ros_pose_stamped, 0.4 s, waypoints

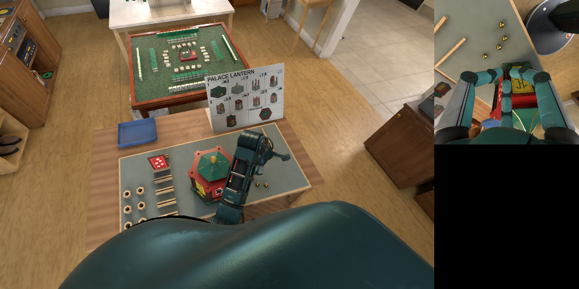R 285 -371 188, 1 3 -100, -7 100 3, 16, tips 0 -17 152, 14 8 151, -14 8 151. Base. Head -37 57. Camera 86 -43 893, 44 -33 -84, -60 -80 0
pose: {position: {x: 0.2851, y: -0.3706, z: 0.1879}, orientation: {x: -0.036, y: 0.999, z: 0.015, w: 0.005}}
gripper: {position: 0.0163}
thumb: {thumb_x: 0.0000, thumb_y: -0.0174, thumb_z: 0.1515}
index: {index_x: 0.0137, index_y: 0.0079, index_z: 0.1510}
middle: {middle_x: -0.0140, middle_y: 0.0081, middle_z: 0.1509}
base: {forward: 0.0000, left: 0.0000, turn_left: 0.000}
head: {pan: -0.644, tilt: 0.996}

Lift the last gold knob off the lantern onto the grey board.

pose: {position: {x: 0.2910, y: -0.2813, z: 0.2324}, orientation: {x: -0.205, y: 0.979, z: 0.008, w: 0.000}}
gripper: {position: 0.0203}
thumb: {thumb_x: 0.0000, thumb_y: -0.0186, thumb_z: 0.1523}
index: {index_x: 0.0162, index_y: 0.0090, index_z: 0.1523}
middle: {middle_x: -0.0163, middle_y: 0.0091, middle_z: 0.1523}
